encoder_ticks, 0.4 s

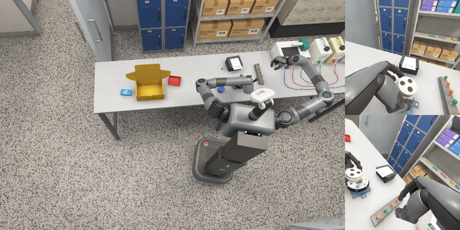R joints 91 80 -99 84 -47 45 147, 623 -230 1132, -6 7 -100, 77 63 0, 9, tips 17 27 123, 25 60 124, 6 44 74, -13 41 66. L joints 53 34 -58 117 -165 99 -41, 521 -32 1034, 47 -45 -76, -63 -78 8, 33, tips 17 -12 123, 26 -78 125, 6 -45 64, -14 -43 56. Torso joints 739. Base. Camera -555 450 2639, 38 3 -93, 17 -98 3
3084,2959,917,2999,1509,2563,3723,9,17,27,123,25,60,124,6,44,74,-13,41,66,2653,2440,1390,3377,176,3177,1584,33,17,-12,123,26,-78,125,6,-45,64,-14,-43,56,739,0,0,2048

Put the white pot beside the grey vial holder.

3083,2959,917,2999,1510,2562,3723,7,17,30,123,25,61,124,6,44,74,-13,41,66,2773,2312,1225,3207,176,3083,1724,18,19,-26,122,25,-65,123,6,-44,64,-13,-42,56,740,0,0,2048
